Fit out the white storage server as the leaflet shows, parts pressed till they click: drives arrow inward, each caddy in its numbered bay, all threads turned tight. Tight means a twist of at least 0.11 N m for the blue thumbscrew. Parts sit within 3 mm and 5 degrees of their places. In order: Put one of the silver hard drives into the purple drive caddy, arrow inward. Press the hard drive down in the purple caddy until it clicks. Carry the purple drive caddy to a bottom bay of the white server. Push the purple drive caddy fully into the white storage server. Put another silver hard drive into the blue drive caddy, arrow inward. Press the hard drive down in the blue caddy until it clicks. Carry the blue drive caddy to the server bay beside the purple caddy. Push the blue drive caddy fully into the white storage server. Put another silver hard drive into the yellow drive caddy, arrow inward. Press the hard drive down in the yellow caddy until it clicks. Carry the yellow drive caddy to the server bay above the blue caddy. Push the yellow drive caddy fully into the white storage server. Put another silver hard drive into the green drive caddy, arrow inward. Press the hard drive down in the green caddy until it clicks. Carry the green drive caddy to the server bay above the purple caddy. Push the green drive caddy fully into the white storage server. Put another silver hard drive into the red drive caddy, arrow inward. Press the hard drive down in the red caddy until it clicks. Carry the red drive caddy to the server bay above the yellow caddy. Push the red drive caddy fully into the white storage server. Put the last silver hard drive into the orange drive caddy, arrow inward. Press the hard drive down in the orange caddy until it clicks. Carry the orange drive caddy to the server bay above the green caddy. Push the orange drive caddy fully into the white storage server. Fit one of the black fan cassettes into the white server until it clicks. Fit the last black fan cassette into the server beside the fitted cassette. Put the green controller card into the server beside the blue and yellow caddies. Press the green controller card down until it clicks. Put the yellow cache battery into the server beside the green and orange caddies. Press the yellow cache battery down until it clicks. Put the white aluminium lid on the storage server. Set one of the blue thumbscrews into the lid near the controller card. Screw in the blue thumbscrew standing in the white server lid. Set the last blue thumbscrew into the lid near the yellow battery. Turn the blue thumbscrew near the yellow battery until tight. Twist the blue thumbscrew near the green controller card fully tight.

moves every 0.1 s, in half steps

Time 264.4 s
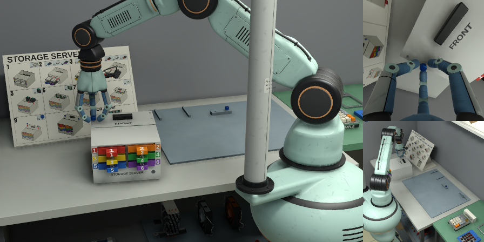C526 R437660581500600500533500405021t500482646i517509646m484509646e514564555

R500500500500382500500
R500500500500390500500
R500500500500432500500
R500500500500476500500
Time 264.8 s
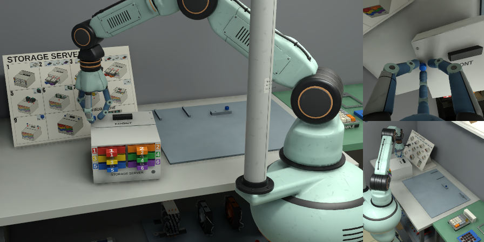C526 R437660581500600500582500443021t500482646i517509646m484509646e513564555

hold
hold
R500500500500494500500t500504500i497498500m504498500
R500500500500492500500
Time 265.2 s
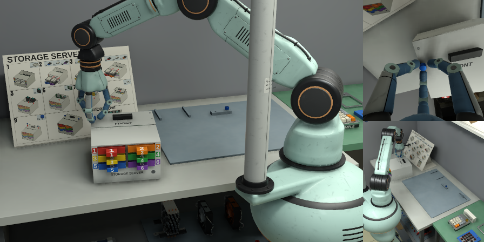C526 R437660581500600500584500446018t500484646i516509646m485508647e513564555

R500500500500504500500t500504501i497498501m504498500
R500500500500524500500t500499500i496498500m505498500
R500500500500564500500i496498500m501500500
R500500500500598500500i495498500
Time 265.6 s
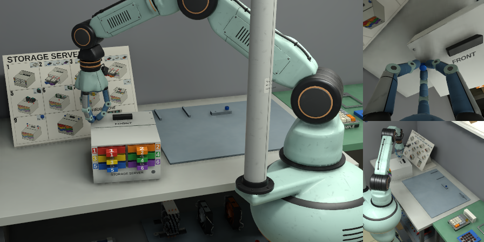C526 R437660580500600500562500421014t500483646i512507647m488508647e513564555

R500500502500610500500t500501500i499500500m502498499
R500500500500614500500t500507497i493496495m509494495
R498500500500616498500t500512495i487493491m516489491
R499500502500616498500t500513494i483491489m519487488
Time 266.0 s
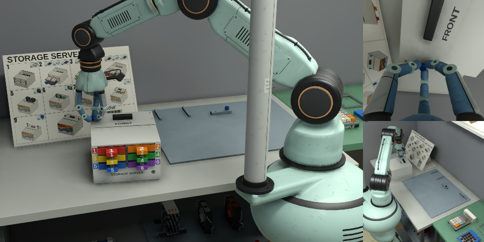C526 R437660580500600500480500402010t500486645i511505646m490509647e514564555

R500500502500614500500m517487489
R500498502500616500500i483493490m515486489
R500498502500618498500
R500498502500614498500m515485489
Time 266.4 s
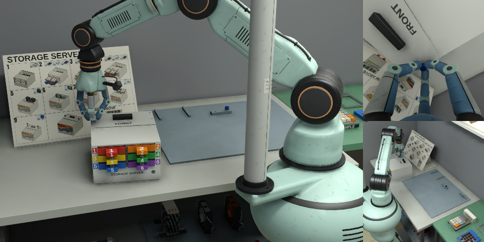C526 R437660580500600500413500451010t500487645i511504646m491510646e513564555

R500498502500616498500
R502498501500618500500
R502498501500618500500
R502498501500616498500i482494490m514484489
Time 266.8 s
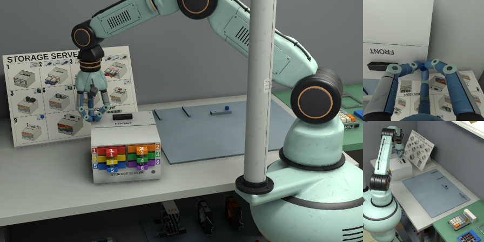C526 R436660580500600500404500527010t500487646i511504646m491510646e514564555

R502498501500614498500
R502498501500616498500
R504498501500618500500
R504498501500614500500
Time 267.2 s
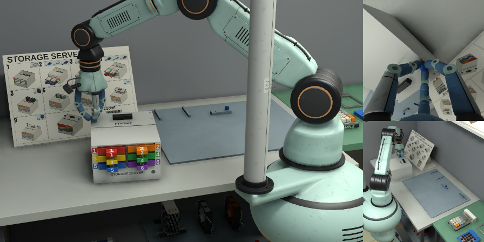C526 R436660581500600500458500591010t500486646i511505646m491509646e513564555

R504498501500616498500
R504498499500618498500
R504498499500618500500t501512494i482495490
R504498499500614500500
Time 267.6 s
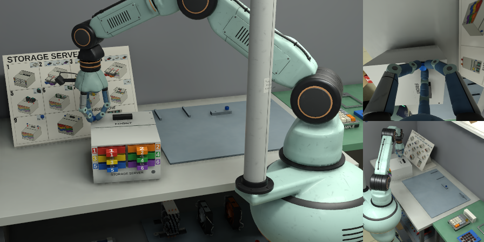C526 R436660581500600500552500585010t500486646i511505646m491509646e513564555

R502498500500614498500
R502498500500616498500
R502498500500618500500
R501498498500606500500
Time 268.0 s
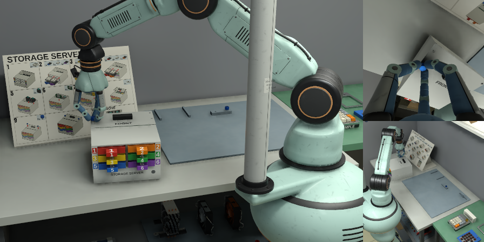C526 R437661581500600500599500515010t500486646i511505646m490509646e514564555

R501498498500566498500t501513493i482496490m514484489
hold
R500498500500504500500
hold
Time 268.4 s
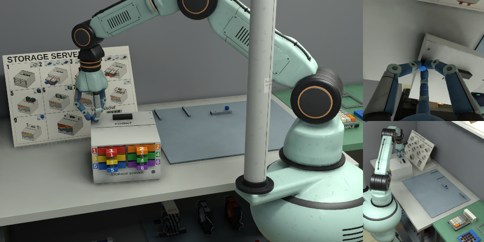C526 R437661581500600500600500496010t500486646i510505646m490508647e513564555

Rt501511495i485497493m512485491
Rt501507497i491499496m508492495
R500498498500504500500t500502499i497500499m503497498
R500500498500502500500t500499500i501500500m500501500
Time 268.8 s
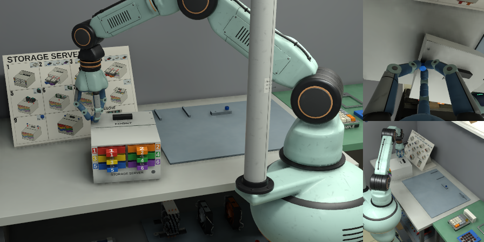C526 R437660581500600500600500494012t500485646i511506646m489509647e513564555

R500500498500458500500t500497500i503501500m498501500
R500500498500410500500t500497500i503502500m497501500
R500500500500386502500i502501499
R500500500500382502500t500500499
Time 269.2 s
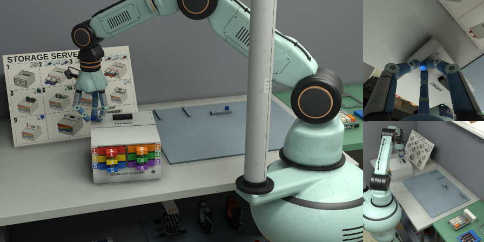C526 R437660580500600500582500557018t500482646i514507646m486510647e513564555

R500500500500384500500i501501500m497501500
R500500500500382500500t500499500i502502500m498500499
R500500500500384502500i502502501
R500500502500384502500m499499500
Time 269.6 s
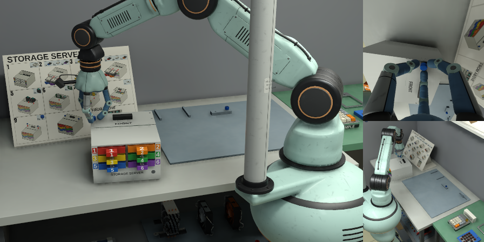C526 R437660580500600500507500600020t500482646i516509646m485510646e513564555

R500500502500384500500t500499501
R500500500500384500500
R500500500500382500500
R500500500500384500500
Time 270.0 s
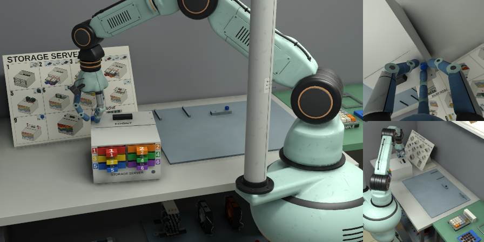C526 R437660581500600500428500570022t500481647i516509647m484510647e513564555

R500500500500380500500
R500500500500380500500
R500500500500384500500
R500500500500380500500
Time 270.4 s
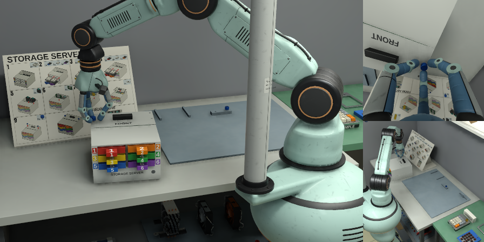C526 R437660581500600500401500488022t500481647i516509647m484510647e513564555

R500500500498380500500
R500500500498382500500
R500500500500382502500
R500500500500384502500
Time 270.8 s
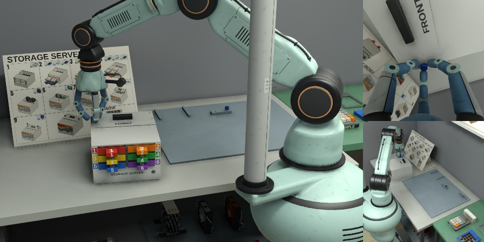C526 R437660581500600500439500421022t500481647i516509647m484510647e513564555

R500500500500384502500
R500500500500380500500
R500500500500380500500
R500500500500382502500
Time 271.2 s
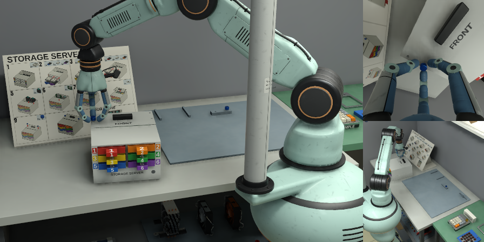C526 R437660581500600500522500403022t500481647i516509647m484510647e513564555

R500500500500382502500
R500500500500390502500
R500500500500430500500
hold
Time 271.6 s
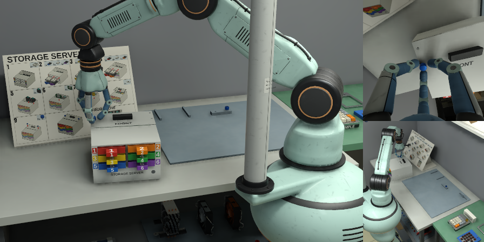C526 R437660581500600500583500444022t500481647i516509647m484510647e513564555

hold
hold
R500500500500494500500t500505500i496498500m505497500
R500500500500492500500
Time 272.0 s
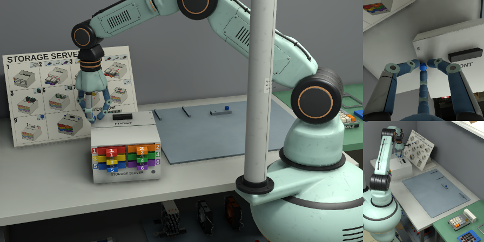C526 R437660581500600500584500446018t500483647i515508647m486509647e513564555

R500500500500504500500t500505500i495498500m505497500
R500500500500524500500t500503500i495497500m501499500
R500500500500562500500t500500499i495497500
R500500500500598500500t500504498i497498498m505496497
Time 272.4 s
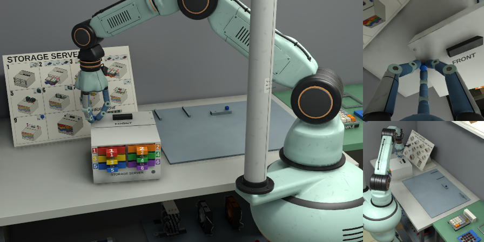C526 R437660581500600500563500422013t500485647i512506648m487508648e513564555

R500502500500614500500t500509496i490496494m512492493
R498502500500616498500t500514493i484493489m518488488
R498500500500618498500t500515493i482492489m519487488
R500500500500618500500t500514493
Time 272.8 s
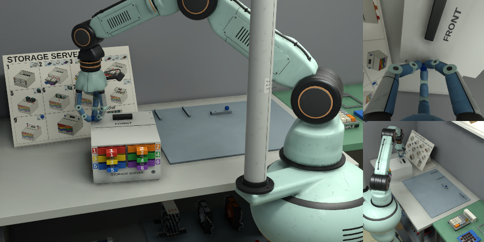C526 R437661581500600500480500402010t500487646i511505646m489508647e513564555

R500498500502618500500
R498500500500614498500i482493489m517486488
R498500500500616498500
R500498502500616500500
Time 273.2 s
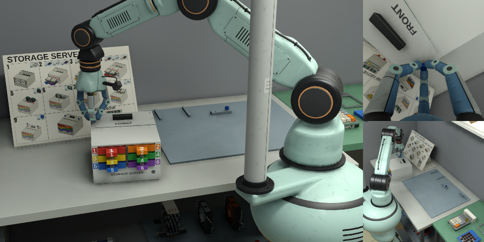C526 R437661580500600500412500452010t500487646i511505646m489508647e513564555

R500500502500614500500
R500500502500614500500
R500498502500618498500
R500500502500616498500
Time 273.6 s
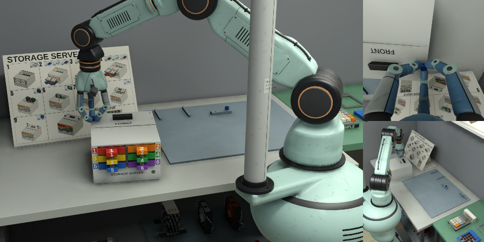C526 R436661580500600500407500536010t500487646i511505646m489508647e513564555

R500500502500616500500i481494489
R500498502500616500500
R500500502500616500500
R502500501500614500500
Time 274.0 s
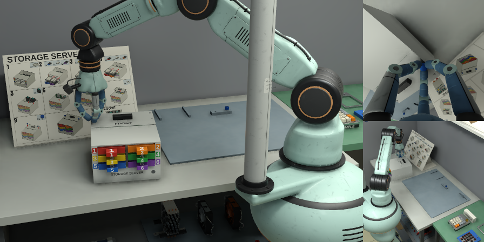C526 R436661580500600500467500595010t500487646i511506646m489508647e513564555

R502498501500616500500
R502500501500618498500
R502500501500616498500
R502500501500618500500
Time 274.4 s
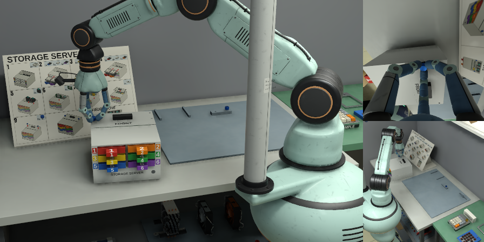C526 R436661581500600500552500585010t500487646i511506646m489508647e513564555

R502500501500614500500
R502500500500616498500
R502500500500616498500i481495489m517486488
R502498500500610500500
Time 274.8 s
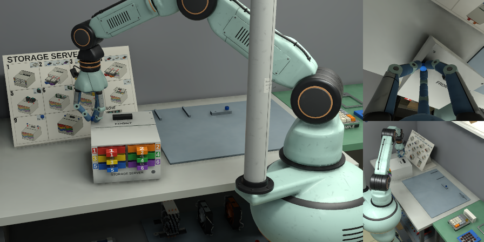C526 R436661581500600500599500515010t500487646i511506646m488507647e513564555

R502498500500566500500
R502500500500522500500
R502498500500504500500
hold
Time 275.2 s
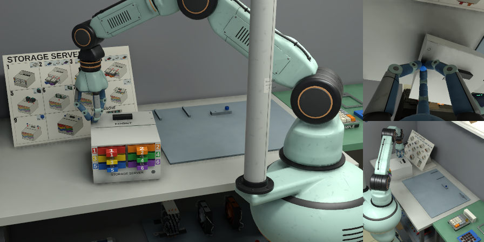C526 R437661581500600500600500495010t500487646i510506646m488507647e514564555

Rt500510495i486495493m513490492
R500498498500504500500t500503499i495498498m505496498
R500500498500502500500t500499500i501501500m499501500
R501500498500458500500t500497500i502502500m497501500
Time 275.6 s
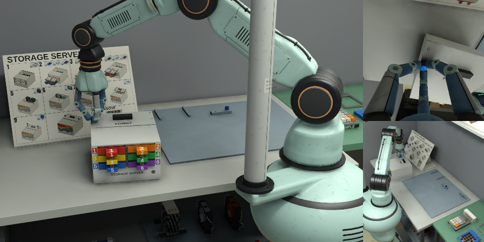C526 R437661581500600500600500498013t500485647i512507647m487508647e513564555

R501500498500408500500t500496499i503503499m496502499
R500500500500386500500
R500500500500384502500t500498500i502501500
R500500500500382502500
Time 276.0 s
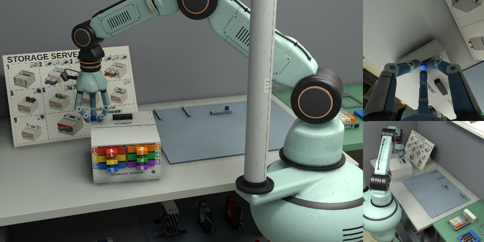C526 R437661580500600500569500573020t500482646i514509646m484509646e513564555

R500500500500382500500i502500500
R500500500500380500500i502500500
R498500500500382502500
R500500500500382502500
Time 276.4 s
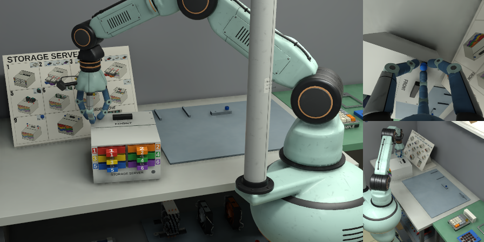C526 R437661580500600500497500600021t500481647i516509646m483509646e513564555

R500500500500382500500
R500500500500384500500
R500500500500380500500
R500500500500380500500
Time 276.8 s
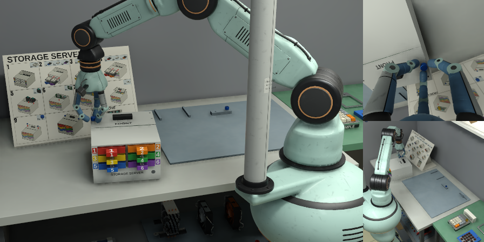C526 R437661580500600500414500551022t500481647i516509646m483509646e513564555

R500500500500384500500
R500500500500382500500
R500500500500382500500
R500500500498384500500
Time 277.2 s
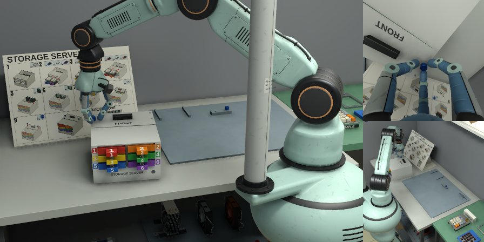C526 R437661580500600500406500466022t500481647i516509646m483509646e513564555

R500500500498384500500
R500500500500380502500
R500500500500380502500
R500500500500384502500
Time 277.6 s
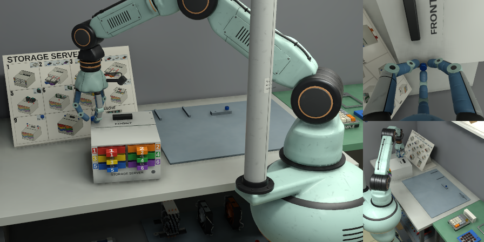C526 R437661580500600500468500405022t500481647i516509646m483509646e513564555

R500500500500382500500
R500500500500382500500
R500500500500380502500
R500500500500384502500
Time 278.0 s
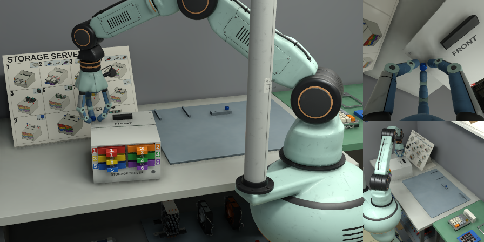C526 R437661580500600500552500415022t500481647i516509646m483509646e513564555

R500500500500392502500
R500500500500430500500
R500500502500476500500
R500500500500496500500
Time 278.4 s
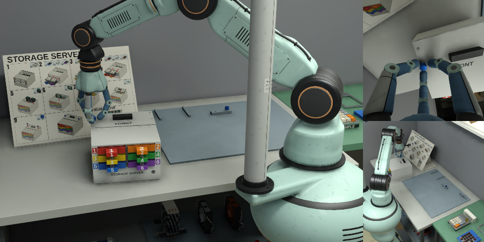C526 R437661581500600500583500444022t500481647i516509646m483509646e513564555

hold
Rt500505500i497498500m504498500
R500500500500494500500
R500500500500492500500t500505500i497498500m504498500
R500500500500504500500t500500499i496498501m504497500
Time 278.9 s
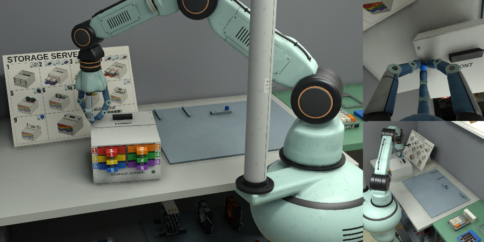C526 R437661580500600500585500447015t500485647i514508646m487508647e513564555

R500500500500526500500t500499499m504497500
R500500500500564500500i496498500m501500500
R500500500500596500500t500505498i496498497m505497497
R500500502500612498500t500510496i489494493m511493493
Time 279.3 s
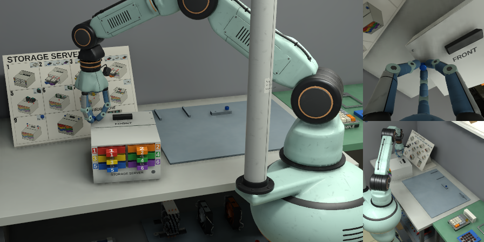C526 R437660580500600500554500416013t500484646i512506647m488508647e514564555

R498500500500616498500t500515494i483492489m517489489
R500500500500618500500i483492489m517488488
R500500500500616500500t500513494
R500500500500616498500
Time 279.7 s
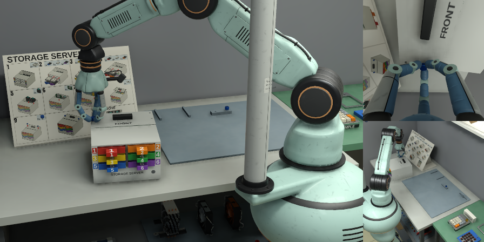C526 R437661580499600500481500402010t500487646i511506646m490508646e514564555

R500500500500618498500
R500500500500618498500
R500498502500614500500
R500498502500618500500
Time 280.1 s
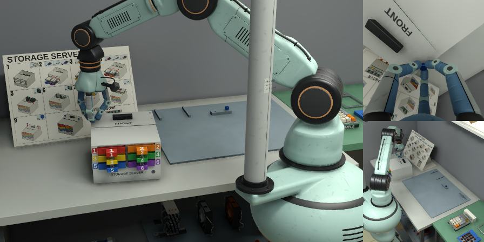C526 R436661580500600500407500462010t500487646i512506646m490509646e513564555

R500500500500614498500
R500500500500618498500
R502500500500616500500t500513493i482493490m515487489
R502498500500614500500
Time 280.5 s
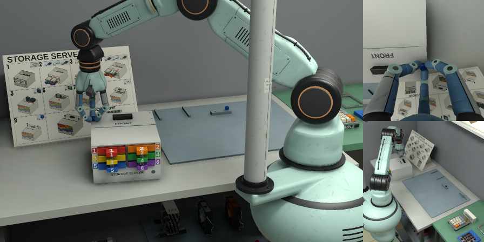C526 R436661580500600500407500537010t500487646i512506646m490509646e513564555

R500498502500614500500
R500500502500618500500
R502500500500618500500
R502500500500618500500
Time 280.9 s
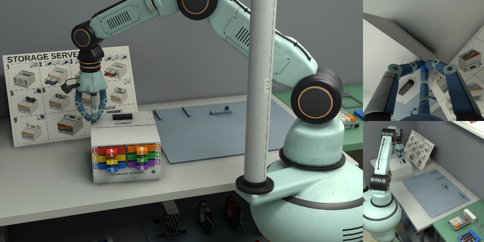C526 R436661580500600500478500597010t500487646i512506646m490508646e513564555

R502498500500618498500
R502498500500616498500
R502500500500616500500
R502500500500618500500i482494490
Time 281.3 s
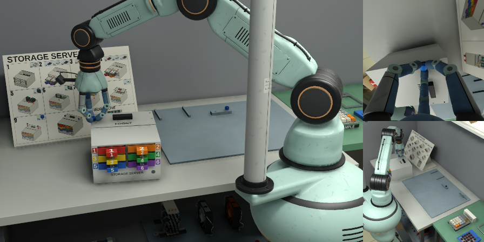C526 R436661580500600500561500579010t500487646i512506646m490508646e513564555

R502498500500614500500
R500498500500616498500
R500500500500608498500
R502500500500568500500
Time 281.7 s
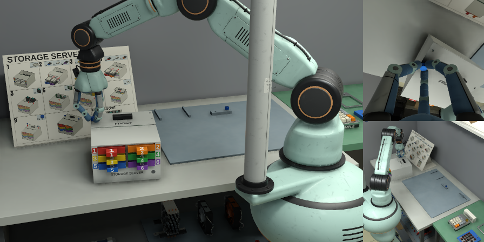C526 R436661581500600500599500516010t500487646i511506646m490508646e513565555

R502498500500524500500
hold
hold
R500498500500504500500t500510495i487495493m512490493
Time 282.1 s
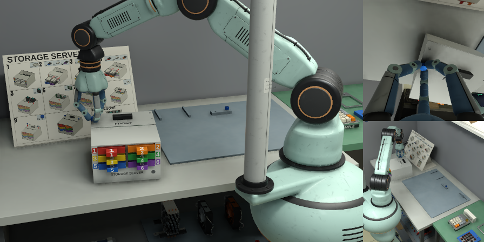C526 R437661581500600500600500495010t500487646i511506646m490508646e513564555

R500500500500502500500t500504498i495498498m504497498
R502500500500458500500t500499500i501501500m499500500
R502500500500410500500t500497500i503502500m497501500
R500500500500386502500t500496500i503502500m497502500
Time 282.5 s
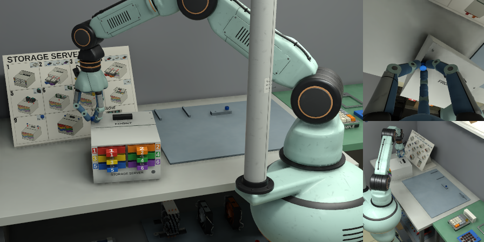C526 R437661581500600500596500526014t500484646i512507646m488509647e513564555

R500500498500382502500
R500498500500382500500t500499500i502501500
R500500500500382500500t500499500i502501500m498500500
R500500500500384502500
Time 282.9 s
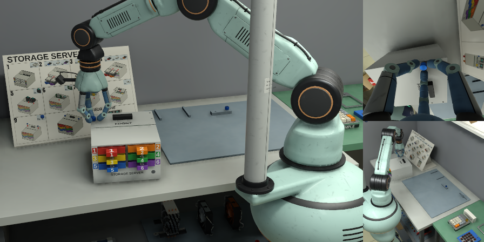C526 R437661580500600500540500592019t500482646i515509646m485510647e513564555

R500500500500382502500
R500500500500382500500
R500500500500382500500
R500500500500380500500
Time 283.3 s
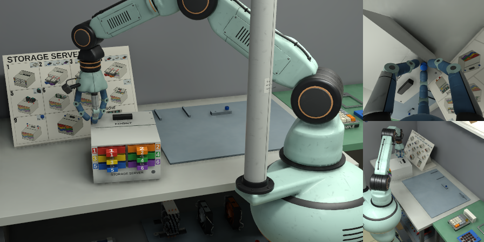C526 R437661580500600500454500589021t500482646i516509646m484510647e513564555

R500500500500384500500
R500500500500382500500
R500500500500382500500
R500500500498380500500
